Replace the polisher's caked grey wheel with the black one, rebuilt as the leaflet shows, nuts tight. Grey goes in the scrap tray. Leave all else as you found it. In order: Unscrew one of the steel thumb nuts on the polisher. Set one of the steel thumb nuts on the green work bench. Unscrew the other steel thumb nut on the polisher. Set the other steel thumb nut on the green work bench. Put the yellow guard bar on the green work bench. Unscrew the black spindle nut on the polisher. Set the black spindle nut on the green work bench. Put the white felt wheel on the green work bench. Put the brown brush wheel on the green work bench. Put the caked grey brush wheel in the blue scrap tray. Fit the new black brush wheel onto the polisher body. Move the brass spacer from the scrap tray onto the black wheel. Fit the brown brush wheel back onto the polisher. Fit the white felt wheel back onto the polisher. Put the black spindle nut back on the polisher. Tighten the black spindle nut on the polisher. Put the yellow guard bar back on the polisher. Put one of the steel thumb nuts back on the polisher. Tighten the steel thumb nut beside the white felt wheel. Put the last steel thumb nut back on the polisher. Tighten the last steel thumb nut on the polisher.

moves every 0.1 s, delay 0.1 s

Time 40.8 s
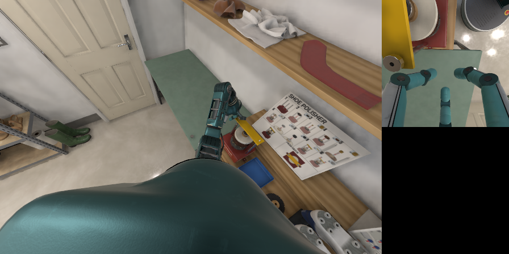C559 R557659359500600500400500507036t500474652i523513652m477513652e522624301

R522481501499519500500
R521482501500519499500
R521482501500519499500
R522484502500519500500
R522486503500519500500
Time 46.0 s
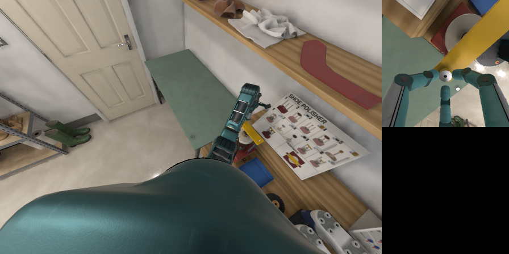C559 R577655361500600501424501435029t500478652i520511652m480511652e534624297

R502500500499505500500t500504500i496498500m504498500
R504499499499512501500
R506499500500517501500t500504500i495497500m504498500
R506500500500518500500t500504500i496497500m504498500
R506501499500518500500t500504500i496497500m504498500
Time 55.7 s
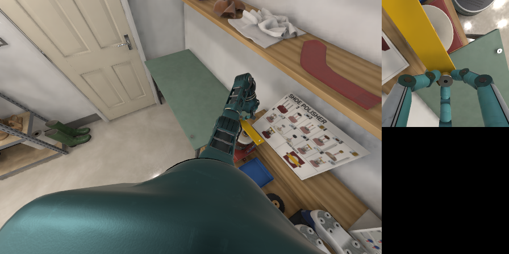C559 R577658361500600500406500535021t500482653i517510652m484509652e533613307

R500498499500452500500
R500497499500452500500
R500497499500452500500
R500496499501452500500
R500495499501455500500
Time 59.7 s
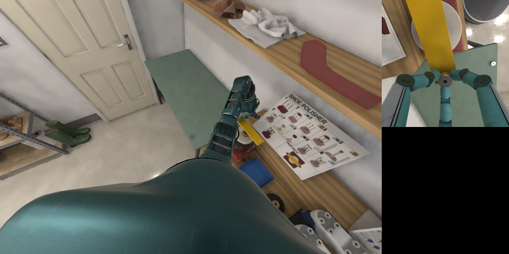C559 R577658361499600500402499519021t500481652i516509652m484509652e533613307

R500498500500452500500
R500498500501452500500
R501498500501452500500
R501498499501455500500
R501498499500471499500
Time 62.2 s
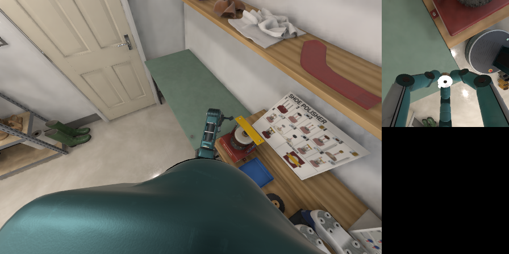C559 R538694359500600499449500414021t500481652i516509652m484509652e513640280

R485553500501498500500i484488491m515490492
R487554500i484488491m515490492
R490553500500499500500i484488491m515490492
R494547500i484488490m515490491
R497538501501499500500i484488490m515490491
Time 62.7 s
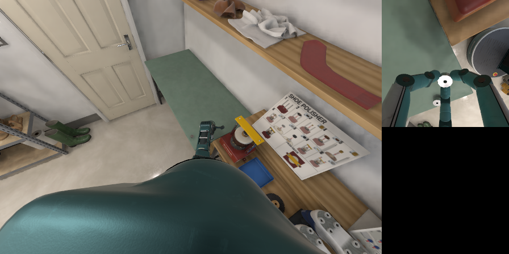C559 R532722359500600499451499413021t500481652i516509652m484509652e512638285

R499526501i484488490m515490491
R500515500i484488491m514490492
R500507500i484488491m514490492
Rt500509496i490491494m509493495
Ri490491494m509493495
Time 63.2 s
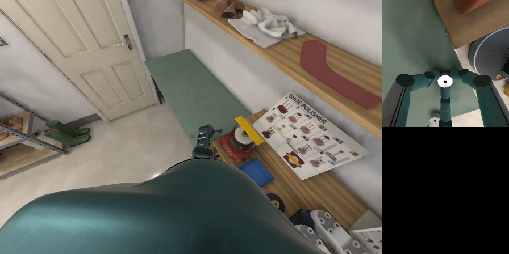C559 R531730359500600500452500412021t500481652i516509652m484509652e513634290

Ri490491494m509493495
Ri490490494m510492495
Ri490490494m510492495
Ri490490494m510492495
R501500499i490490494m510492494
Ri490490494m510492494
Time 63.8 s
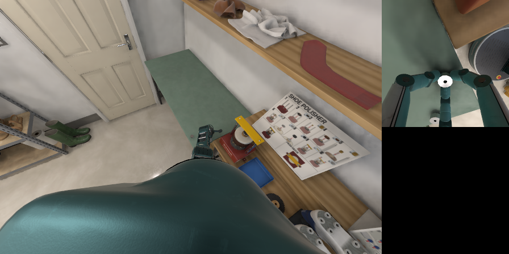C559 R531730359500600500452500412021t500481652i516509652m484509652e513634290

Ri490490494m510492494
R500501500i490490494m509492495
Ri490490494m509492495
R500500500t500505498i495495497m505496497
Rt500501500i500500501m501500500
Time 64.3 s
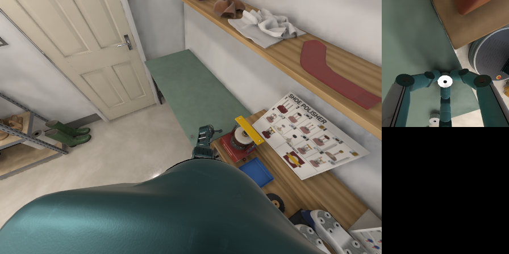C559 R532730359500600500452500412022t500480652i516509652m484509652e513634291

R500499500t500499500i501500500m499500500
Rt500498500i501501500m499501500
R500491500500501500500t500498499i502501499m498501499
R501477501500502500500t500498500i502501500m498501500
R501462499500504500500t500492500i508505500m492504500
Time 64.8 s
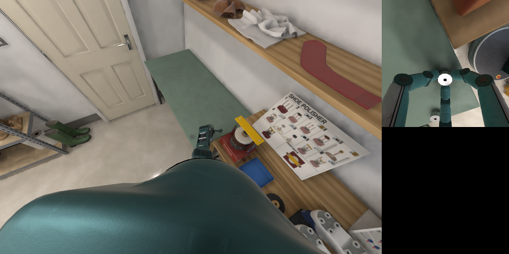C559 R532725359500600500450500413027t500477652i519511652m481511652e512637286

R502452496500506500500t500486500i512507500m488507500
R503447494500507500500t500482500i516509500m484509500
R505446494500508500500t500482500i516509500m483510500
R507446493499508500500t500485501i514508500m485508501
R508447492499508500500t500491500
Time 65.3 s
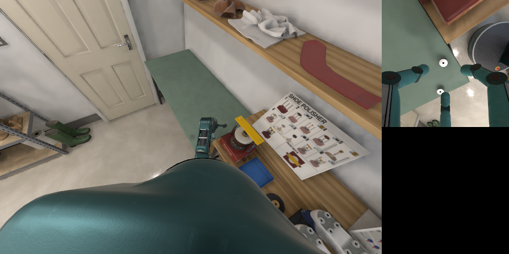C559 R534699356500600501440501420074t500454652i538522653m461522652e511641277

R509447491499508500500t500496500i505503500m495503500
R510447490499508500500
R512447489499508500500
R514447489499508500500
R515448489499507500500
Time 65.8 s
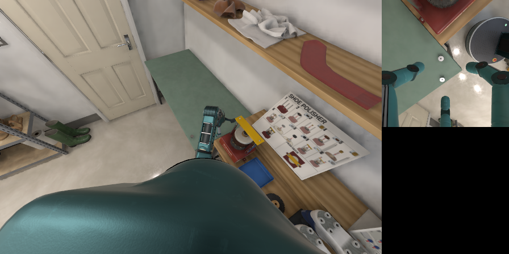C559 R539671351500600501430501429084t500450652i543525653m456525652e513640279

R517449489499507500500
R519449489499507500500
R521450489499506500500
R525451489499506500500
R529454488499506500500
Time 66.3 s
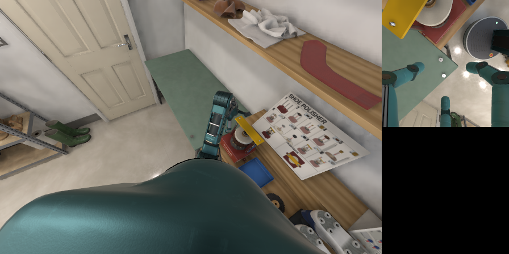C559 R549646345500600501422501437084t500450652i543525653m456525652e520634289

R533458488499506500500
R538464489499505500500
R544475491499505500500
R549491493500505500500
R548510496500505500500
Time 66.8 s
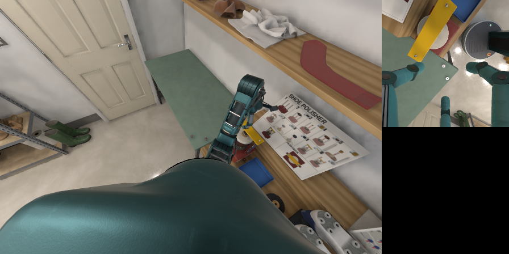C559 R569631340500600500417500445084t500450652i543525653m456525652e534625295

R542528498500505500500
R531541500500504499500
R521549501500504499500
R512549502501504499500
R506545501501503499500
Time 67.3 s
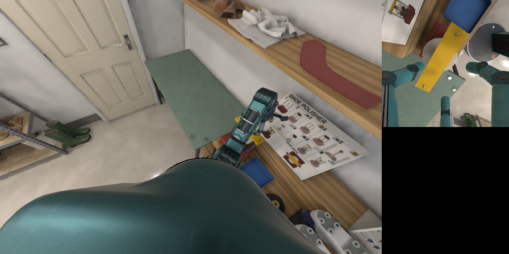C559 R584648339499600499413499451084t500450652i543525653m456525652e537628289

R502537501
R500529500
R499519500
R499509500
hold
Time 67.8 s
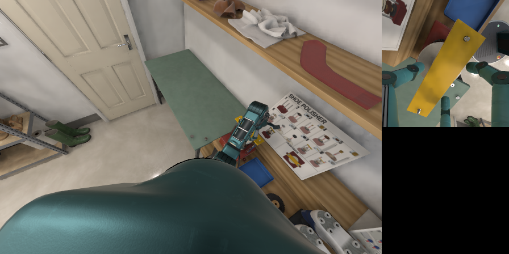C559 R585663339500600500412500453084t500450652i543525653m456525652e534633283

hold
R500500500
hold
Rt500506500i495497500m505497500
Rt500511500i490494500m510494500
Rt500511500m510494500
Rt500505499i494496499m506496499
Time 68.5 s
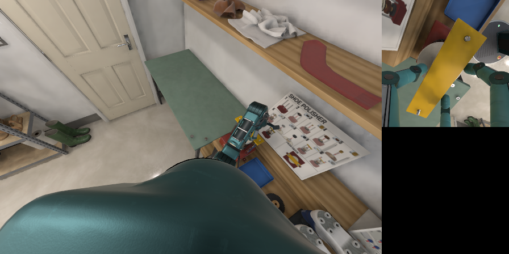C559 R585663339500600500412500453070t500457652i537521653m462522653e534633283

Rt500510497i487493496m512493496
Rt500516495i479488492m519489493
R500494500t500518495m519489493
R500484500t500522494i482489494m517490495
R496473501500497500500i485490495m514491496
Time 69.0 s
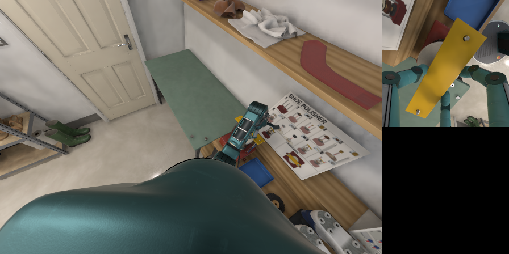C559 R585661339500600500412500453056t500458652i529517650m471517650e534633284

R489466501500493500500t500521495i485490495m513491496
R476468503500488500500i486490495m513491495
R461477505500486500500i486489495m513490495
R452492509500485500500i487489495m512490495
R450508513499485501500t500522494i487489495m512490495
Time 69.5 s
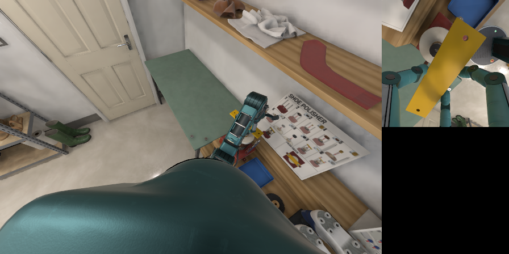C559 R570648342501600501423501436056t500458652i529517651m472516651e530633286

R454522516499485501500i488488495m511489495
R459532517500486501500i488488495m511489495
R464537517500487501500i489487495m511488495
R467540517500488500500i489487495m510488495
R468542516501489500500i489486495m510487495
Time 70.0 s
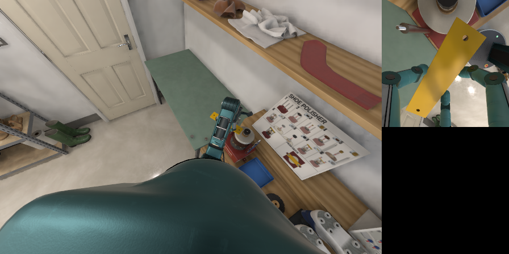C559 R550664350500600499441499419056t500458652i529517651m472516651e519638282

R469544515501490500500i490486495m510487495
R471544513501490500500i490486495m509487495
R472545512501490500500i490486496m509487496
R472546510501491501500i490485496m509487496
R471546509501492501500i491485496m508486496
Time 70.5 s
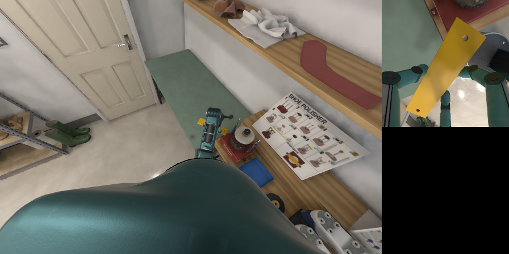C559 R534688357500600499457499410056t500458652i529517651m472516651e512641278

R472546506501492500500i491485495m508486496
R472547504501493500500t500521494i492485495m506487496
R475548502501493500500i494486496m505487497
R479550500501494500500t500520495i494486496m504487497
R485547499501495500500i494486496m505487497
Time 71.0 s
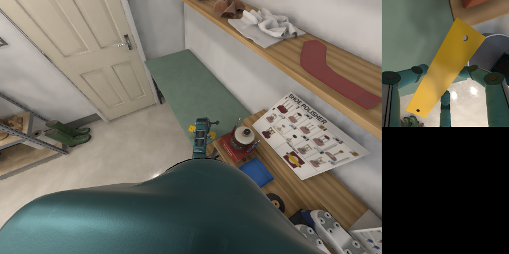C559 R521713359500600499469499405056t500458652i529517651m471517651e508641278

R492541499501497500500t500521494i494485496m505486497
R497531500501498500500i493485496m505486496
R499520501i493485496m505485496
R500510500i493485496m505485496
R500504500t500522494i493484496m506485497
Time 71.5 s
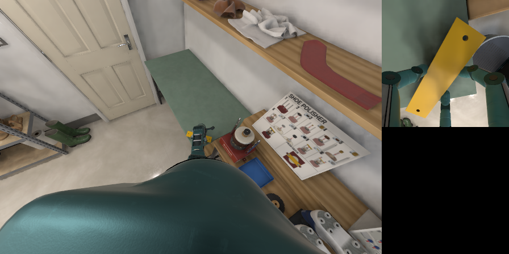C559 R518727359500600500472500404056t500458652i529517651m471517651e508638284

Ri493484495m506485496
Ri493484495m506485496
Ri493484496m506485497
Ri493484496m506485497
Ri493484496m506485497
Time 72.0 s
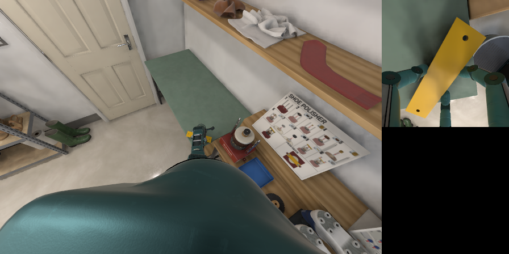C559 R518728359500600500472500404056t500458652i529517651m471517651e508638284

Ri493484496m506485496
Rt500512497i495493498m504494498
R500499500t500501500i500499500m500499500
Rt500499500i501500500m499500500
R500498500t500499500i501501500m499501500
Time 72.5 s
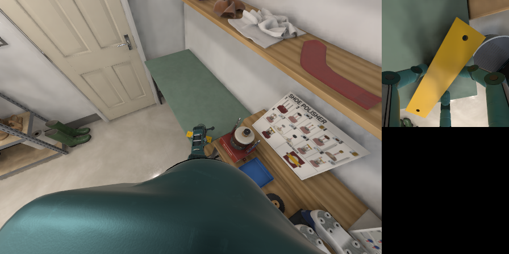C559 R518727359500600500472500404059t500455653i530517651m470517651e508638284

R501491500500501500500t500499500i502501500m498501500
R502478499500504500500t500499500i502501500m498501500
R506465498500508500500t500497499i508505500m492505500
R512458496500514500500t500498500i507504501m492505501
R517457495500518500500t500499500
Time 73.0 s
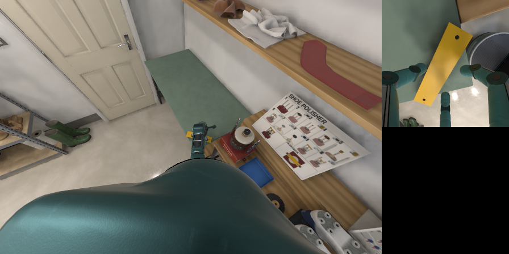C559 R521715358500600501461501408071t500452652i536521652m464521652e508641277

R520459494499519500500t500502501
R522461494499519500500t500502500i501501500
R523464494499520500500t500502500
R523466493499520500500
R523467493499520500500
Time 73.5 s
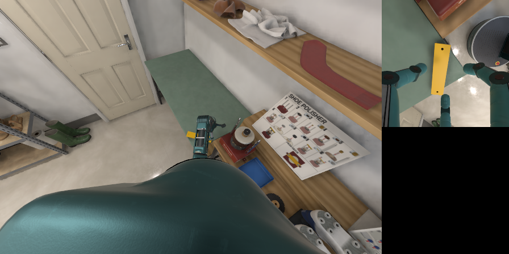C559 R532695354500600501432500427074t500454653i539522652m461522652e510642276

R523469493499519500500
R524471494499519500500
R525473495499519499500
R525474494500519499500
R525475494500519500500
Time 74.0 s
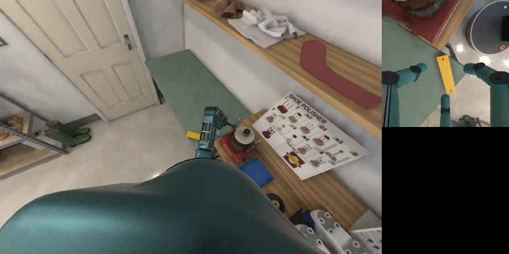C559 R543681352500600500413500451074t500455653i539522652m461522652e513640280

R525477493499519500500
R525478494499519500500
R525480494499519500500
R525481495500519500500
R525482495500519500500
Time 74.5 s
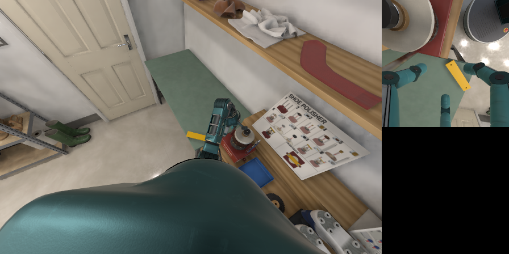C559 R557669348500600501401500487074t500455653i539522652m461522652e520635287

R525483495499520500500
R525484495499520500500
R526484495499519499500
R526485495500519499500
R525486495500519500500
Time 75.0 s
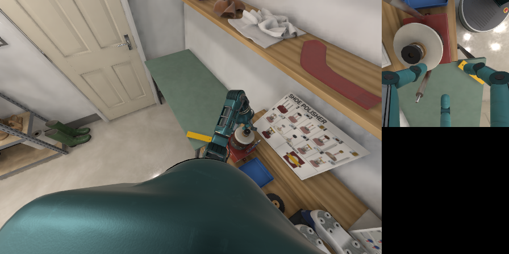C559 R570660345500600500402500522074t500455653i539522652m461523652e528628294

R525488495500519500500
R526491495500519500500
R526496496500519500500
R524503496499519500500
R519512497499519500500
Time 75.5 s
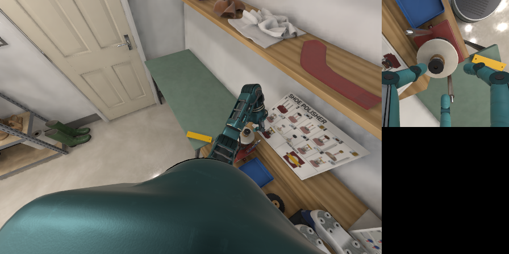C559 R584657343500600500416500554074t500455653i539522652m461522652e537620299

R512516498500518500500
R505515499500514500500
R501511500500512499500
R500509500500511499500
R500511500500510500500
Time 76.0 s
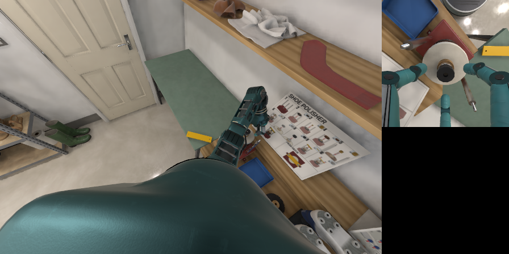C559 R587664342500600500431500573074t500455653i539522652m461523652e540617300

R500516500500510500500
R500516500500508500500
R500509500
hold
hold
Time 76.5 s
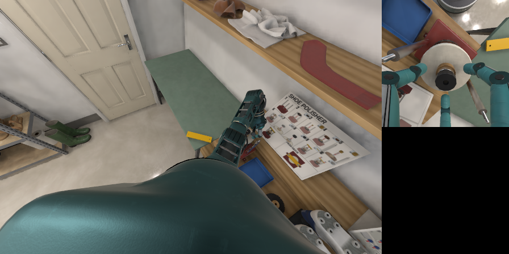C559 R587670342500600500441500581074t500455653i539522652m461523652e541615301

R500500500
hold
Rt500505500i496498500m504498500
hold
Rt500505500i496498500m504498500
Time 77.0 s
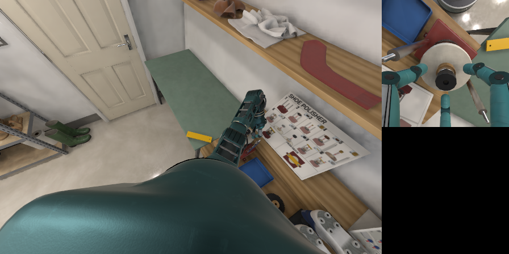C559 R587670342500600500441500581068t500458653i537521652m463521652e541615301

R500499500501499500500t500505500i496498500m504498500
Rt500505500i496498500m504498500
R500500500500499500500t500505500i496498500m504498500
Rt500505500i496498500m504498500
R499500500500499500500t500505500i496498500m504498500
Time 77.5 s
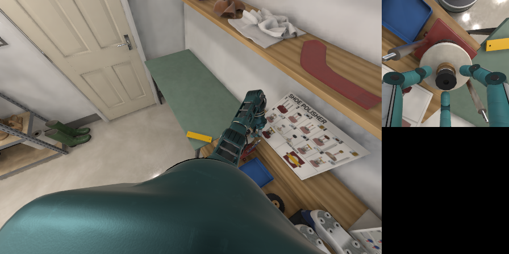C559 R587670343500600500440500580056t500465653i532518652m468518652e541616301

R499500500500499500500t500505500i496498500m504498500
R500500500500499500500t500505500i496498500m504498500
R500500500500499500500t500505500i496498500m504498500
R500500500500499500500t500505500i496498500m504498500
R500500500500498500500t500505500i496498500m504498500
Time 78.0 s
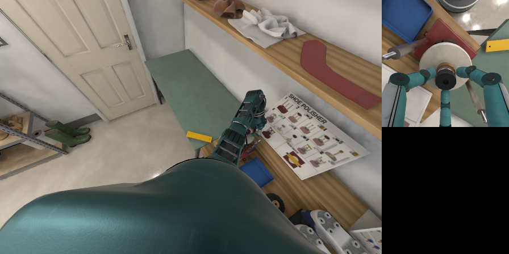C559 R587670343500600500438500579041t500474653i526515652m474515652e541616301

R500500500500496500500t500505500i496498500m504498500
R500500500500494500500t500500499i496498500m504498500
R500500500500494500500t500499499i496498500m504498500
R500500501500486500500i500500499m504498500
R500500500500468500500t500508497i491495496m508495496
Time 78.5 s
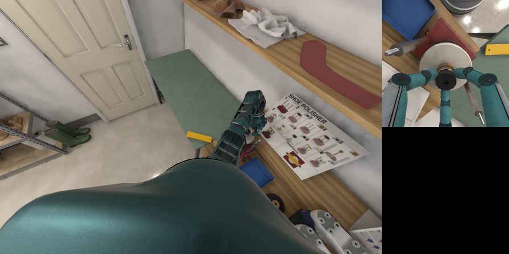C559 R587670343500600500432500573035t500474652i523513653m478513653e540617300

R500501500500454500500t500517494i482489491m517490491
R499500499500448500500t500523490i473485485m523486485
R500500499500447500500
R500500499501447499500
R500499499501447499500
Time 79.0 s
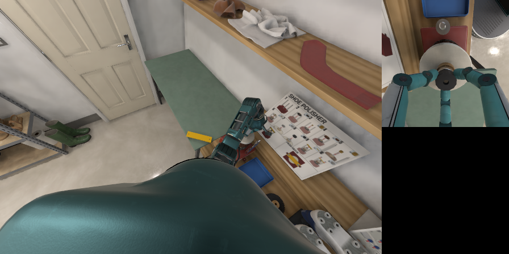C559 R587670343499600500401499490031t500477652i521512652m480512652e534630288

R500499499501446500500
R500499499500456500500
R501499499501476500500
hold
hold
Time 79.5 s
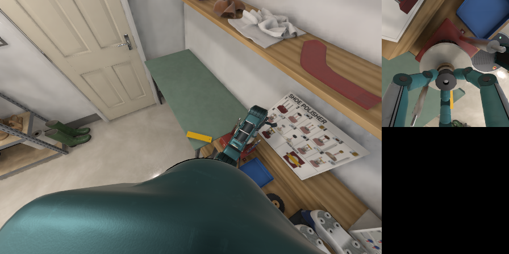C559 R587670343500600500424500435031t500477652i521512652m480512652e534633282

Rt500516493i480488489m519489490
R501498499t500506498i492495497m508496497
R501497499t500499500i501500500m499500500
R501495499500501500500t500499500
R501489500500508500500t500499500i501501500m499501500
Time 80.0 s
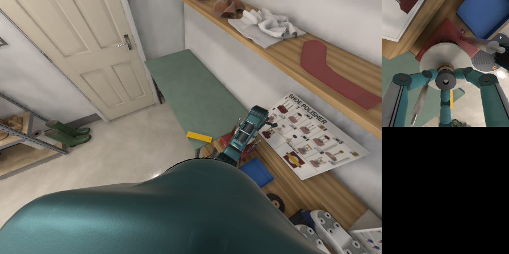C559 R587669342500600500423500436034t500475652i523513652m478513652e535633282

R500485500500514500500t500498499i502501499m499500499
R499489500500511500500i502501500
Rt500498500
Rt500498501m499501501
hold
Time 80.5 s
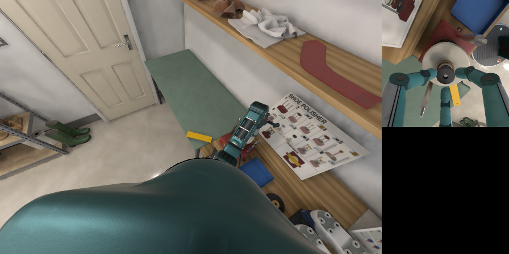C559 R587665343500600501415500447039t500472652i525514652m476514652e535632284

R500500500500501500500t500502501i498499501m501500501
R503500500500508500500t500505500i496498500m504498500
R506500499499515500500t500505500m505497500
R508500499499518500500t500506500i495497500m505497500
R509500499500519500500t500505500i496497500m504497500
R509500499500519500500t500505500i496497500m505497500
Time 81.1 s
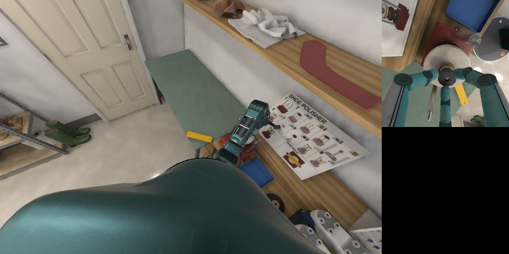C559 R589665342500600500406500465028t500479653i520512653m481511653e536630287

R508500498500519500500t500505500i495497500m505497500
R508500499500519500500t500505500i495497500m505497500
R508499499500519500500t500505500i495497500m505497500
R508500499499518500500t500505500i495497500m505497500
R508500499499517499500t500505500i495497500m505497500
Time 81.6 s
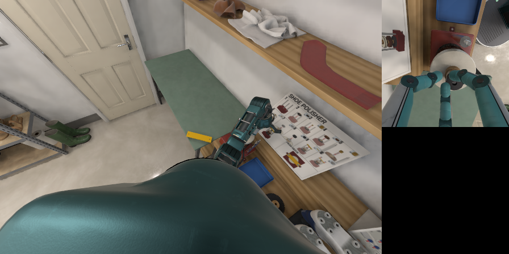C559 R594665342500600500400500499012t500486653i513508653m488507653e539625291

R504505500500511499500t500505500i495497500m505497500
R499509500500504500500t500505500i495497500m505497500
R497508500t500505500i495497500m505497500
R498503500t500503499i496498498m504498498
Rt500506497i493496496m507496496
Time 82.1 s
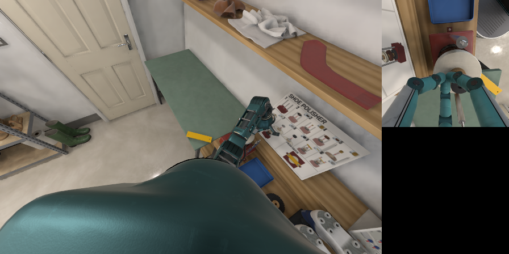C559 R595667342500600500401500512000t500492654i508504654m493504654e539625292

Rt500506497m507496496
hold
R497500500
R495501502
R494501508
R494500515m507496496
